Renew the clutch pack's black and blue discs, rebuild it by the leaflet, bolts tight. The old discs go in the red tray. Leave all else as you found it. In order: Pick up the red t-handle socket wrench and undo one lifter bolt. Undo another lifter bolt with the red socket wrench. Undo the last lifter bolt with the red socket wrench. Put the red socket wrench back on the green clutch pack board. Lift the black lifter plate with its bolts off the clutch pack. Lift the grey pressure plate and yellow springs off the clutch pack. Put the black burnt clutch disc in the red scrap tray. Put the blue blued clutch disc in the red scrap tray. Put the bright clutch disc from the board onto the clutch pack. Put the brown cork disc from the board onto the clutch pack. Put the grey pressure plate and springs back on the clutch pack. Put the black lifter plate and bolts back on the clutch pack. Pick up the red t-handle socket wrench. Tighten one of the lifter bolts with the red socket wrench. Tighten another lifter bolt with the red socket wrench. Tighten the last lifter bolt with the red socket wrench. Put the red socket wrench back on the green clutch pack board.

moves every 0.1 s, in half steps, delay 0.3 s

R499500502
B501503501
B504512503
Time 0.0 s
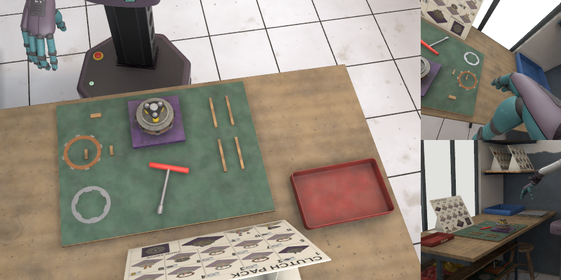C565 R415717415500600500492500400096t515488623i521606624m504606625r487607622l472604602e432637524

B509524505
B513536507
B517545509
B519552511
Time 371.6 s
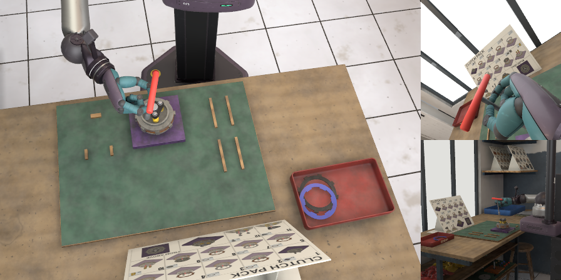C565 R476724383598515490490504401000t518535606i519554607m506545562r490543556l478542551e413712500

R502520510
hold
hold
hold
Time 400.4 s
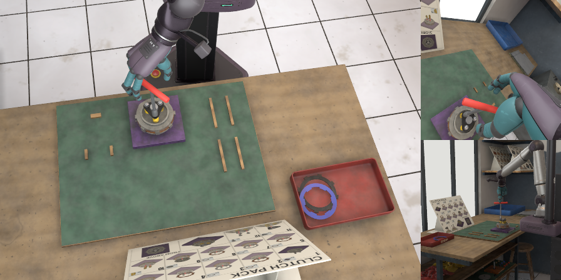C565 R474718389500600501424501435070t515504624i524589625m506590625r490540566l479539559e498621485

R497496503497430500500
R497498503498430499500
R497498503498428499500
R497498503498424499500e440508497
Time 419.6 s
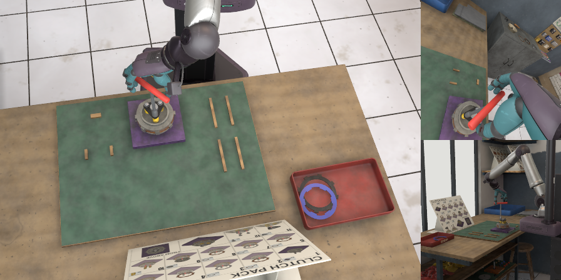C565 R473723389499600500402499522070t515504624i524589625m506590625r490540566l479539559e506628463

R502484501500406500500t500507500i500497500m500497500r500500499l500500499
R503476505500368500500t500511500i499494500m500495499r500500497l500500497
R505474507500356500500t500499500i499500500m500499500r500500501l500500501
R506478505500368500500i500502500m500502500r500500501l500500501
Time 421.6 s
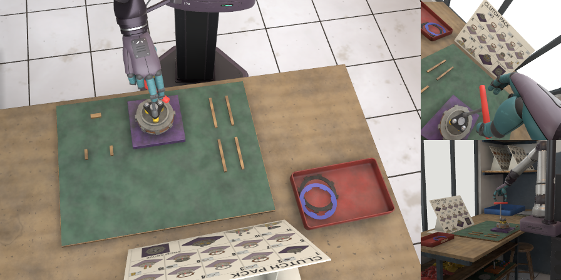C565 R475717390499600501538501408067t515505625i524588625m506588625r490540566l479539559e482622488

R491524505501366498500
R493532505503410500500
R496536505503458500500
R499536504502494501500
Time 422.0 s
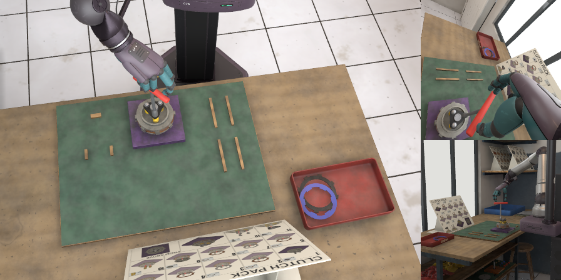C565 R474717391500600499597500475068t515505625i524588625m506588625r490540566l479539559e460635473

R502530504502522501500
R503520503500556500500
R504508501500588500500
R504502501499612502500
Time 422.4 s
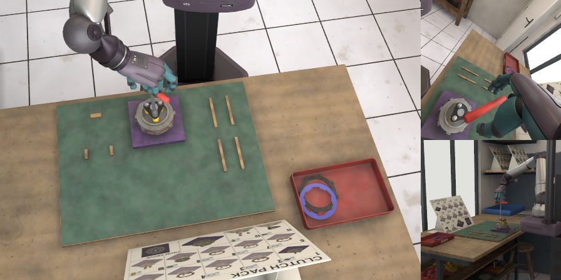C565 R473722391500600500600500502068t515505625i524588625m506588625r490540566l479539559e456639468

R504500501499626502500
R503500500499634502500
R503498500498634499500
R501498498497624500500
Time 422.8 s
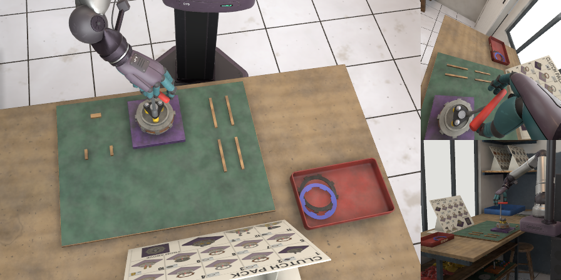C565 R474725391500600500593500462068t515505625i524588625m506588625r490540566l479539559e461633475

R500498500499614502500
R500498500499598502500
R501496498497582500500
R501496498497570500500
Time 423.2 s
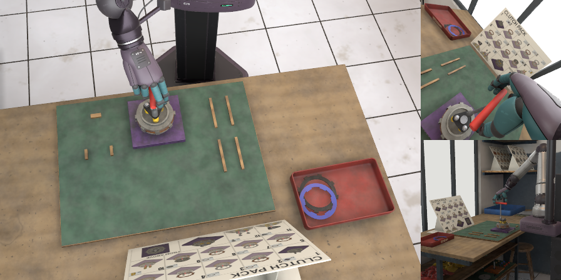C565 R474725390500600501544501410068t515505625i524588625m506588625r490540566l479539559e477624484

R500496497497562500500
R501496498499560502500
R500496497499560502500
R500496497499562502500
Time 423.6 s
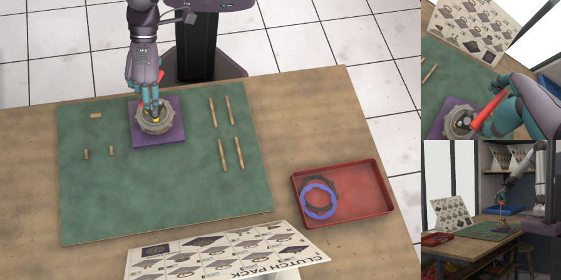C565 R474726390500600501490501401068t515505625i524588625m506588625r490540566l479539559e492621486

R498498499499562502500
R497498497499562502500
R496496499499550502500
hold
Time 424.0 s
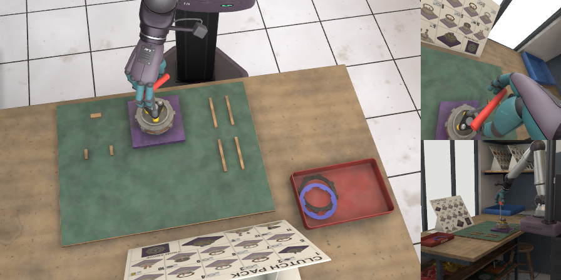C565 R475725390500600501462501408068t515505625i524588625m507588625r490540566l479539559e498621485

hold
hold
Rm499500500
Rt502500500
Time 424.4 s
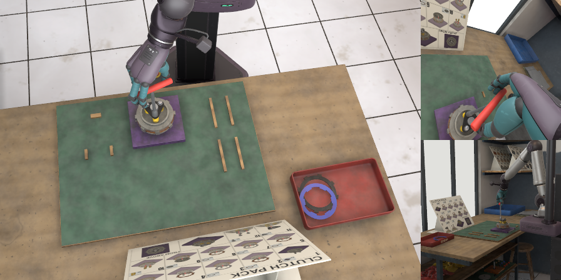C565 R474725389500600500437500422068t514505624i524588625m507588625r490540566l479539559e503621483

R499498502500506500500
R499498502500524500500
R499498502500542500500
R497498500500554500500
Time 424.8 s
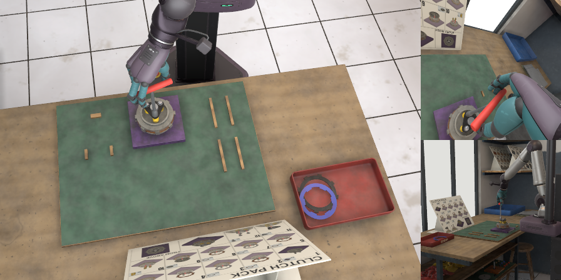C565 R474725389500600500436500423068t514505624i524588625m506588625r490540566l479539559e503621483

R497498500499558502500
R497500500500560500500
R497498500500560500500t502501500
R497498500500560500500
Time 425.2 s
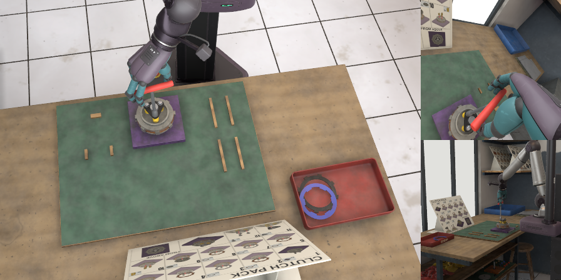C565 R474725389500600500423500436068t514505624i524588625m506589625r490540566l479539559e505622480

R496498502500562500500t503501500
R496498502500562500500
R496500502500562500500t504502500
R496500502500560500500
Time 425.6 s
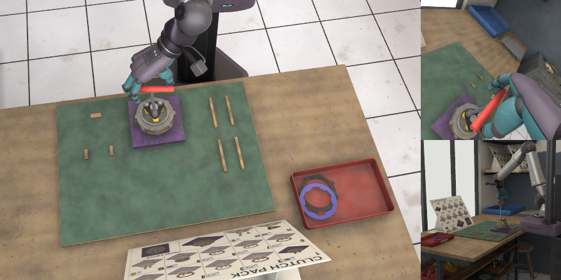C565 R474725389500600500405500469068t514505624i524588625m507589625r490540566l479539559e510625473

R497498503500560500500t505502500
R497498503500562500500e510524451
R497498503500562500500t506502500m498499500
R495500503500562500500
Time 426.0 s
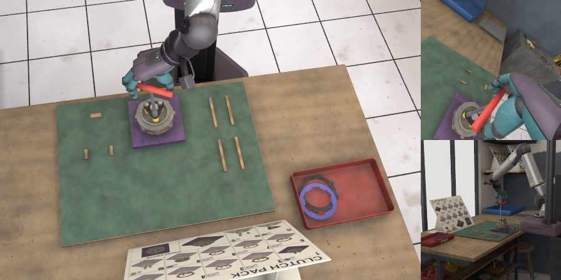C565 R473725389500600500400500498068t513505624i524588625m507589625r490540566l479539559e512627467

R495498503500562500500t507502501m497498501
R495498503500562500500
R496498505501558498500t508502501m497497500
R497500503501542498500t509502501
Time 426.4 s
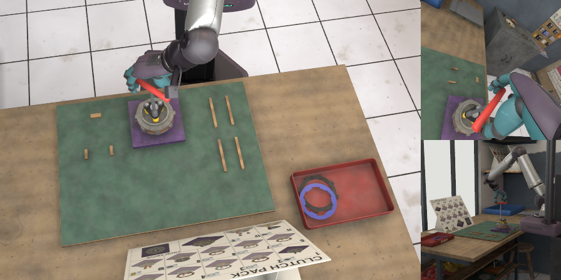C565 R473725389500600500405500530068t513505624i524588625m507590625r490540566l479539559e514631460

hold
Rt510503501m496497500
Rt511504500
hold
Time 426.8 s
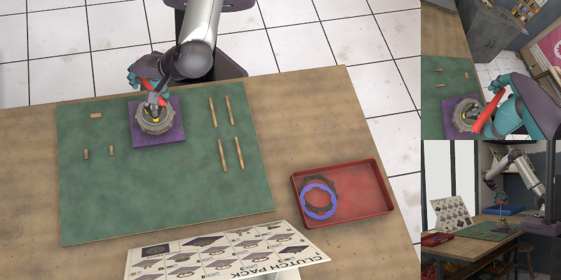C565 R473725389500600500418500557069t512504624i524588625m507589626r490540566l479539559e515635453

Rt512504500
Rm496497499
hold
R497498503t512504500
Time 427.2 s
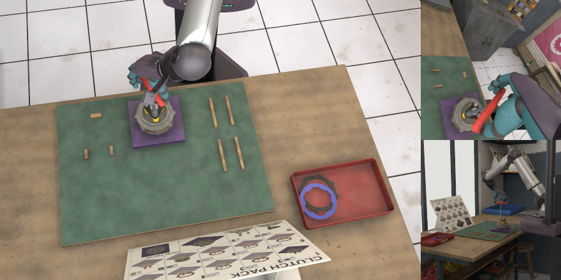C565 R473725389500600500420500559069t513505624i524588625m507589626r490540566l479539559e515635453

R496498505m496497500
hold
hold
Rt511504501
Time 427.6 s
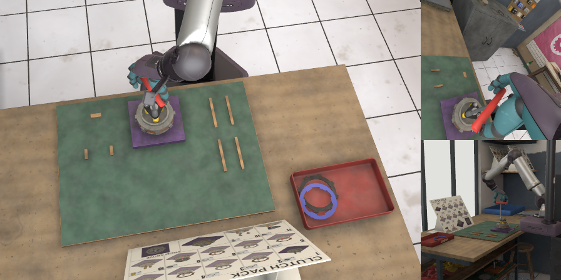C565 R473725389500600500419500559068t514505624i524588625m507589625r490540566l479539559e515635453

hold
R497498503500504500500
R499494502500472500500
R500486500500426500500t511506500
R502478501500384500500t509506500
R504472501500362500500
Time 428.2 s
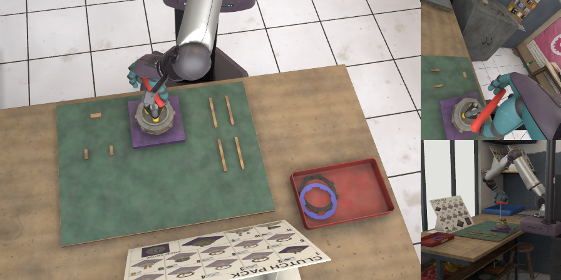C565 R473725389500600500419500559069t515504625i524588625m506588625r490540566l479539559e515635453

R506474502500354500500t500501500m502501500
R509476502500350500500t492497500m503502500
R507478504499362502500t491496500m503502500
R506480505497382500500t492496500
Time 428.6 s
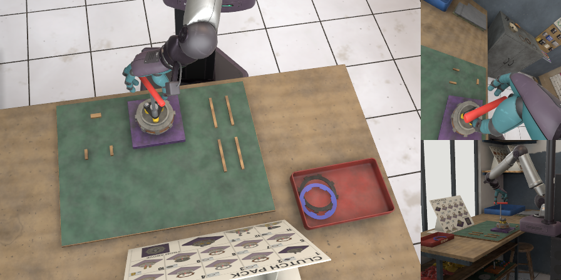C565 R473722389500600500401500511062t525509625i524588625m503586625r490540566l479539559e512628466

R503482505497398500500
R502484504497410500500
R499488504497418500500e468494535
R499490504497426500500e468496523
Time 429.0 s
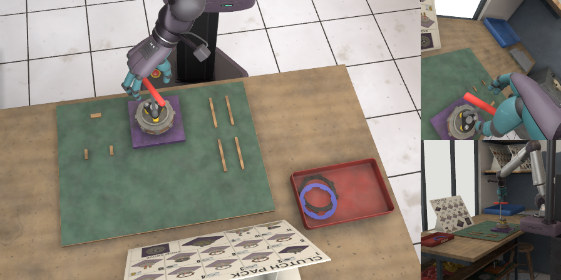C565 R474719389500600501422501438066t517506625i524588625m506588625r490540566l479539559e504621483

R497494503497432500500e467498514
R497494503497432500500
R497496503500430500500e462504499
R497496503500426500500
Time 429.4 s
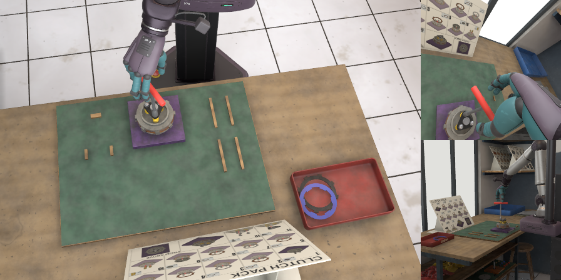C565 R474718390500600501460501408068t515505625i524588625m506588625r490540566l479539559e499620490

R499496502498422499500
R500498503498416499500
R500498503498396499500
R499498504498374499500
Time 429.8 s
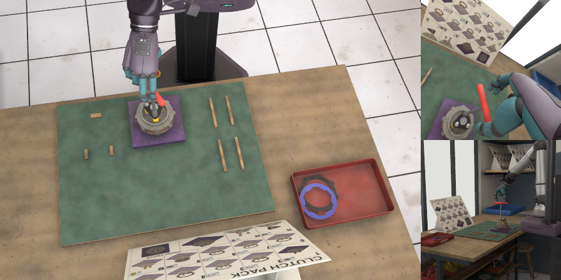C565 R474717390499600501497501400068t515505625i524588625m506588625r490540566l479539559e494620490

R496498505498358499500
R493500505500352497500
R492510506500350497500
R491520505501356498500
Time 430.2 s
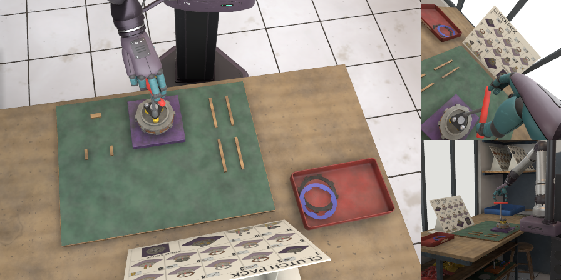C565 R474717391499600501558501419068t515505625i524588625m506588625r490540566l479539559e480624482

R493530505501396498500
R496534505
R498536506502484501500
R499532504502506501500
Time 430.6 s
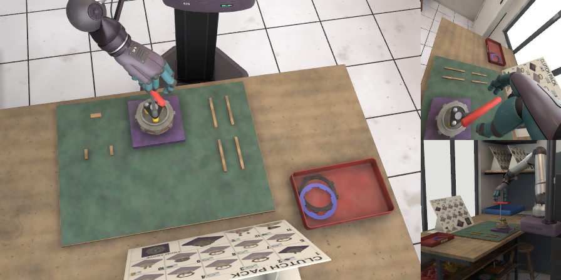C565 R473718391500600499599500487068t515505625i524588625m506588625r490540566l479539559e465634468

R500524503502512501500
hold
hold
hold
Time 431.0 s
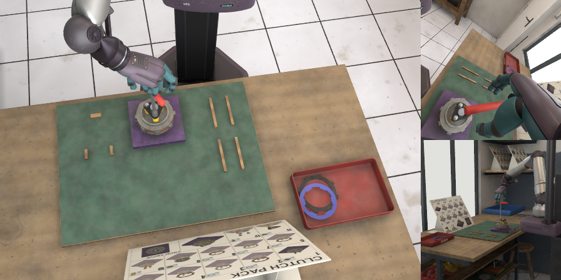C565 R473723391500600500600500501068t515505625i524588625m506588625r490540566l479539559e463636466

hold
hold
hold
R503498503
R504498501
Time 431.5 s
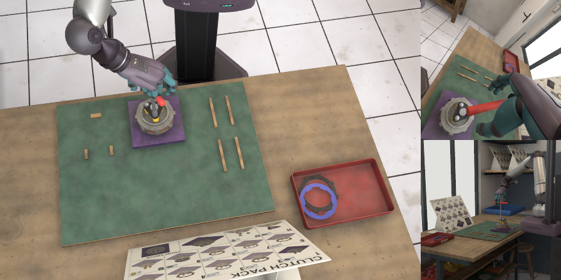C565 R473725391500600500600500497068t515505625i524588625m506588625r490540566l479539559e463636466

hold
hold
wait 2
R500500503498518499500
R502500501498538499500
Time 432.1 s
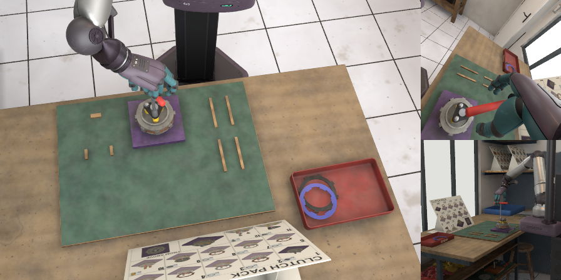C565 R474725391500600500600500497068t515505625i524588625m506588625r490540566l479539559e463636466

R500498503500552500500
R503498503500558500500
R503498503500560500500
R504498501500560500500
R502498501499560502500
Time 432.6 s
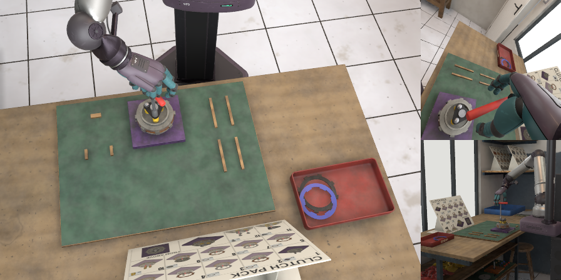C565 R474725391500600500598500481068t515505625i524588625m506588625r490540566l479539559e465634469

R502498501499560502500
R502498501497560500500
R502498501498562499500
R500498500498562499500t506501500
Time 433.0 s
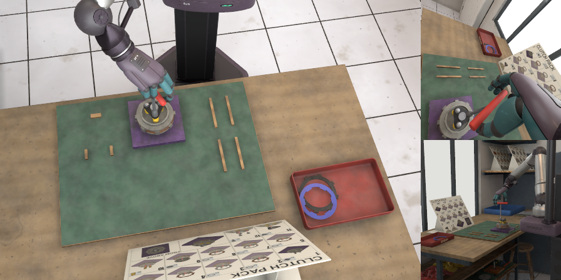C565 R474725391500600501586500449068t515505625i524588625m506588625r490540566l479539559e470629474

R500498500500562500500t509502500m498499500
R500498500499552502500t511503501
R500498500499540502500t512503501m495499500
R500498503500532500500t513503501
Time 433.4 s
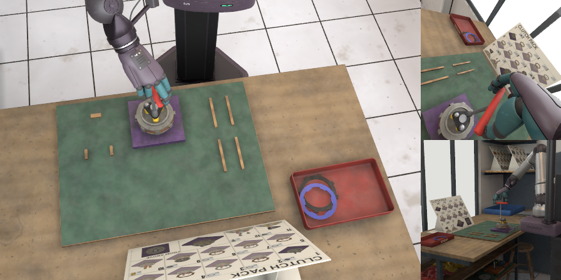C565 R474725391500600500563500422069t506504623i524588625m510589625r490540566l479539559e478625480

R500498503500496500500t515503501m494498500
Rt516503501m493498500
Rt517503501m495497501
Rt517503501m495497501
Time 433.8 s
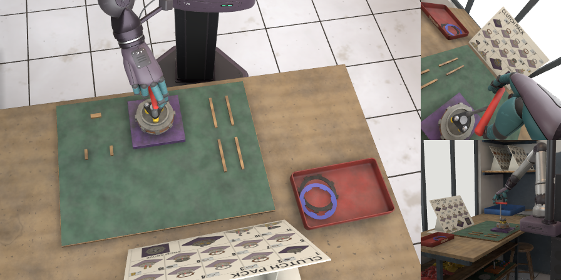C565 R474725390500600500547500412069t506505623i524588625m510590625r490540566l479539559e481624482

Rt517503501
R500500503500500500500t517503501m495497500
R500500503500478500500t517504500
R500494503500460500500t517504500m495497499
